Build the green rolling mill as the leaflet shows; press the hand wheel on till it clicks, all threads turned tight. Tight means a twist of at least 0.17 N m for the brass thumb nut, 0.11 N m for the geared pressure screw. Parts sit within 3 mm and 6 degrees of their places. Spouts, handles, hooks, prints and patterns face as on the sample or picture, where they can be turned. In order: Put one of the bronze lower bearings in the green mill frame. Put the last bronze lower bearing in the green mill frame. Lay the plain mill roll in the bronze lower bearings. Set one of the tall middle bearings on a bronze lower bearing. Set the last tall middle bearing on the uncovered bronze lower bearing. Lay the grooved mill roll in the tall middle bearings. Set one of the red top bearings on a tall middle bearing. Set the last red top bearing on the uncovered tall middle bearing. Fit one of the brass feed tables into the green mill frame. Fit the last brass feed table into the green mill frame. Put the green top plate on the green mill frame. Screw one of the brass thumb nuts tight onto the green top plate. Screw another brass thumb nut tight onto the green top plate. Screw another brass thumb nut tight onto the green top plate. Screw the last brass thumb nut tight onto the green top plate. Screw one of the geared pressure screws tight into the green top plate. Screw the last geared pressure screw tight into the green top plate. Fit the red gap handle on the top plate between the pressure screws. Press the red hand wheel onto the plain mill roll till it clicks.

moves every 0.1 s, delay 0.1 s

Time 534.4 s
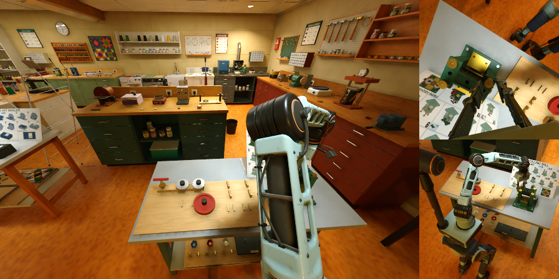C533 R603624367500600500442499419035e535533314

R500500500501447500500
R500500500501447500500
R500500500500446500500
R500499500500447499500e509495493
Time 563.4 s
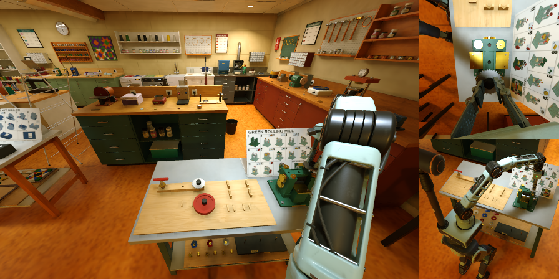C533 R628614376501600499468501595027e571536309

R499505500
R500505500
R500503500
hold
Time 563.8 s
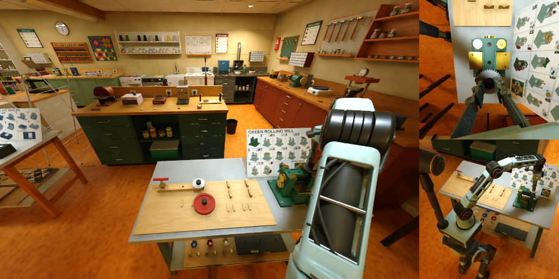C533 R628617376501600499468501595027e571537309

hold
R499500499500513500504
R499500499500527500500
R499500499500539501500
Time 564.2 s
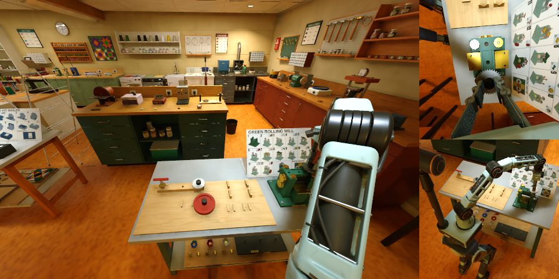C533 R628617376501600499475501597027e571537309

R499500499500547501500
R499500499500551500500e490502507
R499501499500551500500
R499501498500552500500
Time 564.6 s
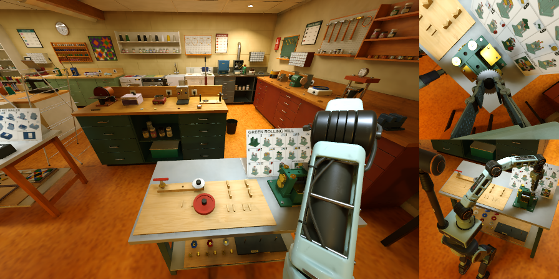C533 R628617376501600499539500592027e568538311

R499501498500551500500
R499501498500552500500
R499501498500551501500
R499501498500552501500e491505508
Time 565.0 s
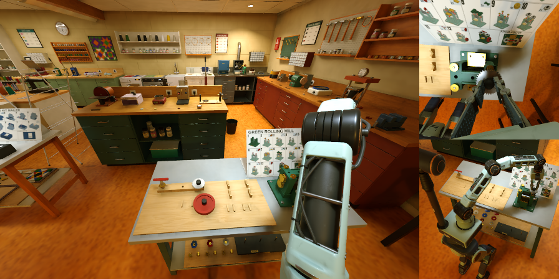C533 R628617376501600500596499530027e565539314

R498501498499553501500
R498501498499552501500
R498501497499552501500
R498501497500552501500
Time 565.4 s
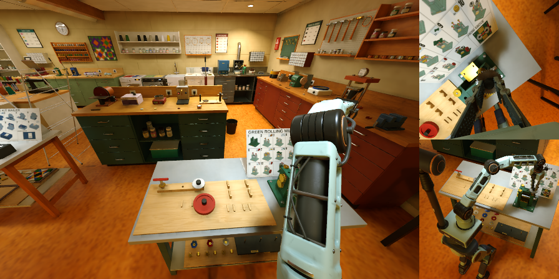C533 R628617376501600500588499453027e562541317

R498501498500551501500
R497501498500551502500e494508508
R497501498500552502500
R497501498500551501500
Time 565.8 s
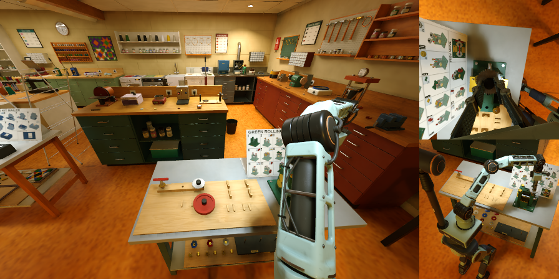C533 R628617376501600500530500405027e559543320

R497501498500551501500
R497501499500552501500
R497501499500552501500e494508508
R497501499500552501500
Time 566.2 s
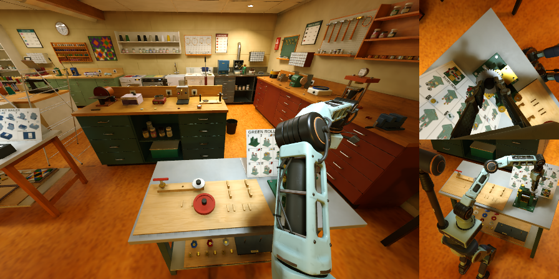C533 R628617376501600500464500407027e557545322

R498501499500551501500
R498501499500545501500
R498501500500538501500
R498501500500528501500
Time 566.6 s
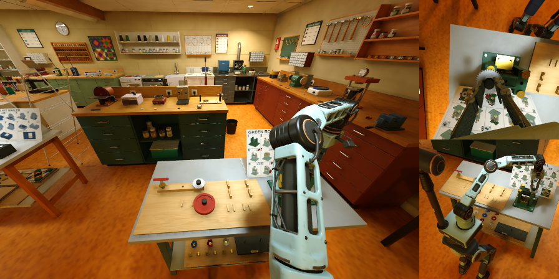C533 R628617376501600500408501461027e556548325

R498502500500519501513e496505504
R498502500500510501500
hold
hold
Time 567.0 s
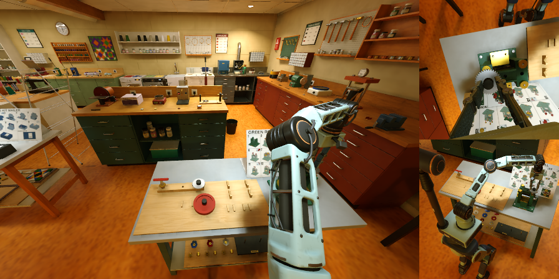C533 R628618376500600500401500484034e554550326

R501499499500498500500
R500500500500486500500
R500500500500473500500
R500500500500460499500
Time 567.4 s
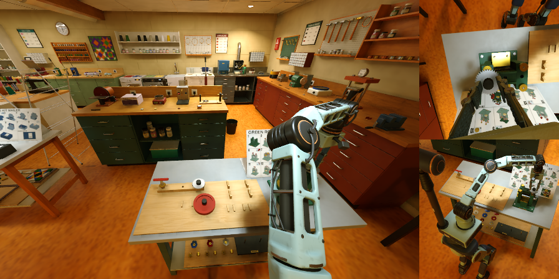C533 R628618376500600500405500470040e555550326

R500500500500451499500
R500499500500447500500e505495494
R501499500500446500500
R500500500500447500500
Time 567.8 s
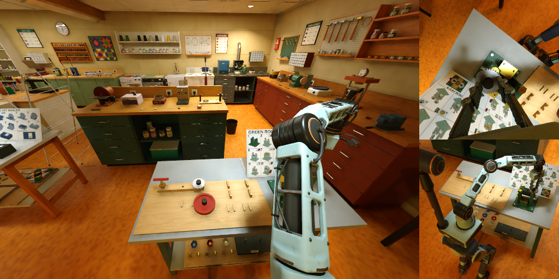C533 R628618376500600500450500413040e556546324

R499500500500447500500
R500500500500446499500
R500500500500446499500
R500500500499446500500e505497496
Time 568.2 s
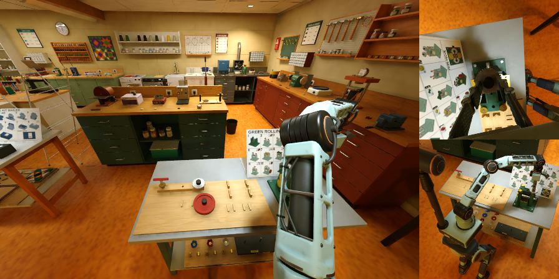C533 R628618376501600500527500404040e559543320

R500500500499446500500
R500500500500448500500
R500499499500447500500
R500500500500446500500
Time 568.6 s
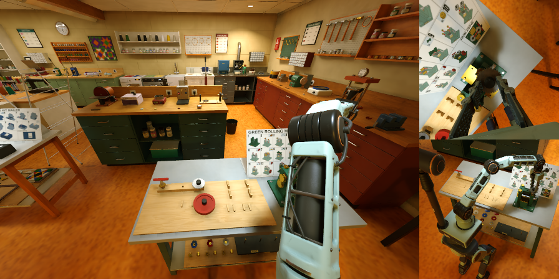C533 R628618376500600500589500454040e562541318

R500500501500447500500
R500500500500446499500e505496495
R500500500500447499500
R500500500500446500500
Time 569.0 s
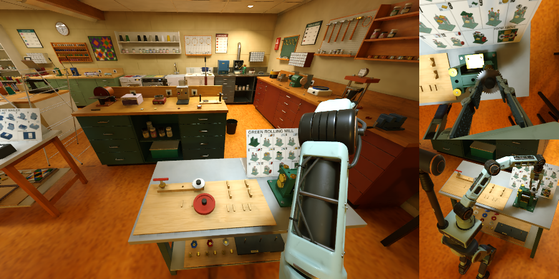C533 R628618376501600500594499533040e565539315

R500500500500447500500
R500500500500446500500
R499499500500448500500
R500499500500453500500e504498496
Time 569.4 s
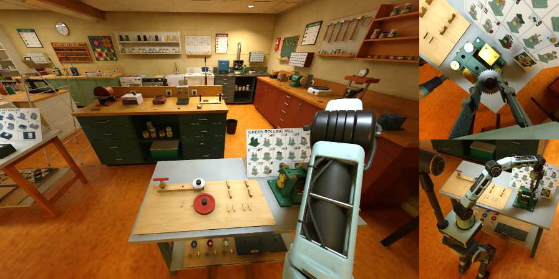C533 R628618376500600500541500591040e568538312

R500500500500462499500
R500501500500472499500
R500500500500481500481
R500500500500490500500
